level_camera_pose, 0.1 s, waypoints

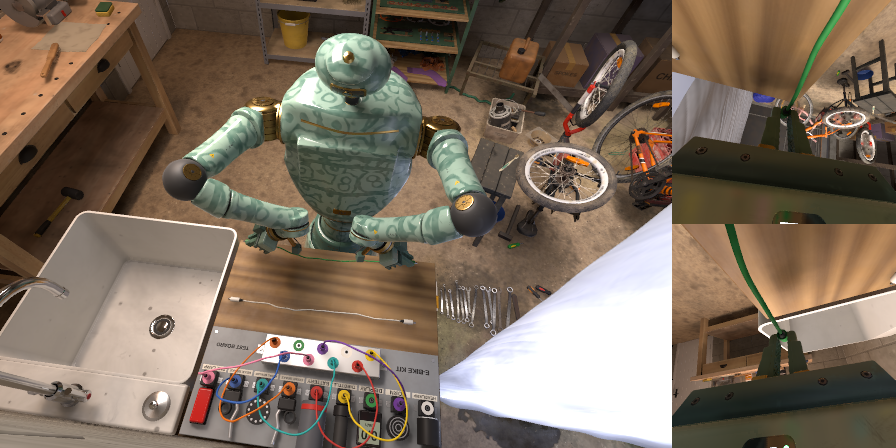R -233 926 548, -69 71 14, -19 0 -98, 11. L 246 927 486, 70 71 -5, 6 1 100, 11. Base. Camera 997, 2 83 55, 100 -3 0
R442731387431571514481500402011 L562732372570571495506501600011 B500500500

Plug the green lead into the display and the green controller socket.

R443724384442580517472500404000 L561724368560580500498501600000
